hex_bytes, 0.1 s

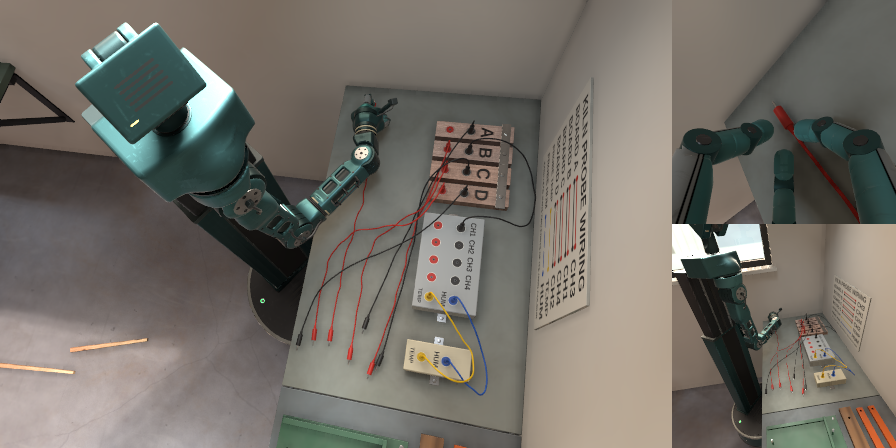R -57 1194 787, 10 68 72, 9 72 -69, 22, tips 0 -19 152, 17 10 152, -17 10 152. Base. Camera 1247, -13 93 34, 99 14 0

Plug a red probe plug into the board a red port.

7F280A81A8218078A2D9F800800800800800800800800800800800800
